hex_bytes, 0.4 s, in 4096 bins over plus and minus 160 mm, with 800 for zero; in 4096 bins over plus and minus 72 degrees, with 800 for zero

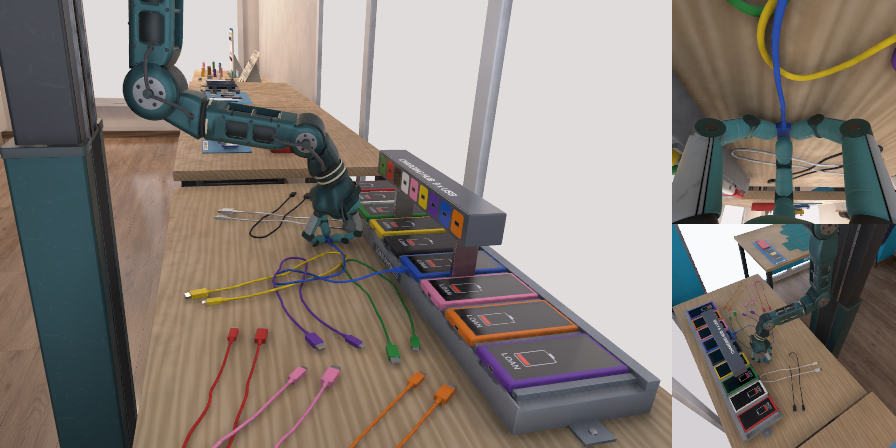R -3 409 972, -12 92 36, -97 -19 17, 11, tips 0 -18 137, 15 8 137, -5 3 131. Base. Camera 412, 2 36 93, 100 -4 0

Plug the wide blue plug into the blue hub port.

7F580B7CF800800800FFF8008078007F37F37FA8047FB807800800800
